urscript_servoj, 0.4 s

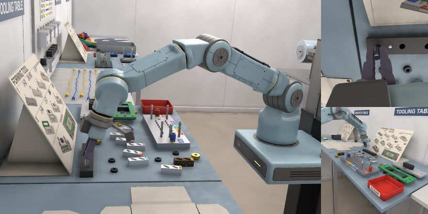R joints -26 62 -6 51 -14 58 -2, 754 280 60, 31 5 -95, 16 -99 0, 9. Torso joints 510. Base. Camera 748 1255 480, -18 -94 -27, -98 17 7
servoj([-0.4457, 1.0759, -0.1131, 0.8896, -0.2382, 1.0134, -0.0382])
rq_move(223)
set_torso([0.510])
set_base([0.000, 0.000, 0.0000])

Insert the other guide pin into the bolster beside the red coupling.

servoj([-0.4456, 1.0654, -0.1142, 0.8838, -0.2430, 1.0325, -0.0459])
rq_move(254)
